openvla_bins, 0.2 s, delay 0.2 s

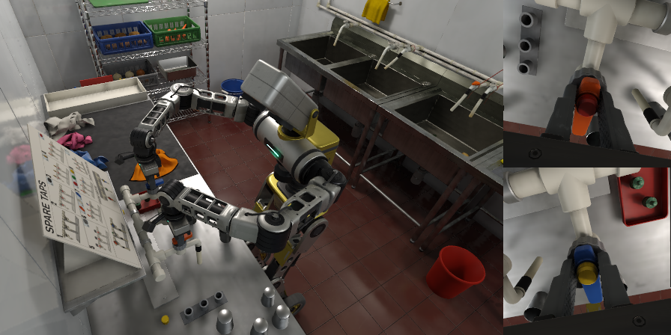R -368 58 1152, -7 73 68, -51 -61 61, 24. L -230 222 989, -7 73 68, -51 -61 61, 24. Base. Camera 1095, 7 -73 -68

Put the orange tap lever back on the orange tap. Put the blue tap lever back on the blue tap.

128 130 130 128 128 129 0 128 130 130 128 128 128 0 128 128 128
